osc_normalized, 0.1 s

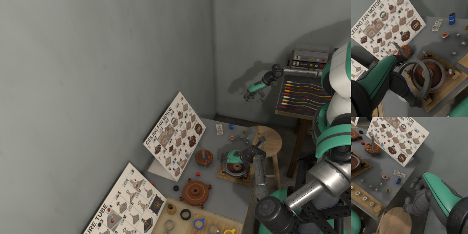R 397 -321 189, -3 16 -99, 98 18 0, 17, tips 17 24 107, 17 69 108, 6 44 75, -10 40 66, -21 39 60. L 402 58 96, -1 -4 -100, -97 26 0, 96, tips 15 23 118, 21 -114 119, 4 -114 122, -12 -111 120, -28 -106 100. Base. Camera 238 837 1235, 37 -62 -70, -91 -39 -13

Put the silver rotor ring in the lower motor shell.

[0.000, 0.000, 0.000, 0.000, 0.000, 0.000, 0.65, 0.000, 0.000, 0.000, 0.000, 0.000, 0.000, 0.000, 0.000, 0.000, 0.000, 0.000, 0.000, 0.000, 0.000, 0.000, 0.004, -0.076, -0.048, 0.002, 0.005, 0.001, -1.00, 0.000, 0.000, 0.000, 0.000, 0.000, 0.000, 0.000, 0.000, 0.000, 0.000, 0.000, 0.000, 0.000, 0.000, 0.000, 0.000, 0.000, 0.000]
